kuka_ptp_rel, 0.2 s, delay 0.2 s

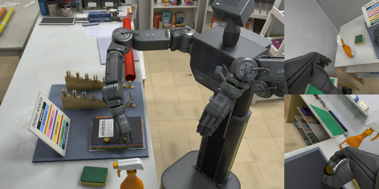R joints 97 36 -107 88 116 -44 -32, 557 -68 63, 0 1 -100, 30 95 0, 27, tips 12 19 104, 20 59 105, 5 59 105, -8 33 54, -18 32 49. L joints -10 130 38 121 106 -64 55, 443 222 306, 0 0 -100, -100 0 0, 81, tips 13 10 103, 18 -89 104, 3 -90 105, -11 -90 102, -24 -88 86. Torso joints 803. Base. Camera 1038 564 990, -50 -56 -66, -75 66 1

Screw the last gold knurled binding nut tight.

R: GRIP(12.5)
R: SET_thumb({thumb_x 0.1, thumb_y 4.5, thumb_z -0.2})
R: SET_index({index_x 0.0, index_y -5.1, index_z -0.1})
R: SET_middle({middle_x 0.0, middle_y -3.6, middle_z 0.1})
